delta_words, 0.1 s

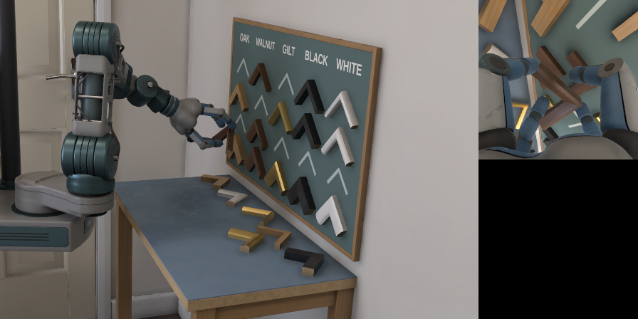R -34 442 1858, 81 48 33, 58 -62 -52, 84, tips 0 -50 157, 34 0 154, 0 53 158, -33 0 154. Base. Camera 641, 1 27 96, 100 -5 0

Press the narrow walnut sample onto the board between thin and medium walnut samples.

R right 26 up 31 away 9 tipaway 4 tipright 10 close 15t500512498i499500500m500480497r501500500 B500500500
